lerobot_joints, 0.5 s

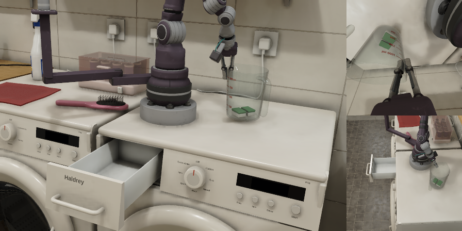R joints -18 4 13 140 -33 40 86, 58 161 139, -34 29 -89, -56 -83 -6, 4. Camera 1032 -396 371, -88 35 -32, 36 93 4
{"j1.pos": -18.4, "j2.pos": 3.6, "j3.pos": 13.4, "j4.pos": 140.4, "j5.pos": -32.8, "j6.pos": 39.7, "j7.pos": 85.5, "grip.pos": 4}

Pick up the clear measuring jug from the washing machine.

{"j1.pos": 2.5, "j2.pos": -1.8, "j3.pos": -7.3, "j4.pos": 129.4, "j5.pos": -46.5, "j6.pos": 69.0, "j7.pos": 81.2, "grip.pos": 0}
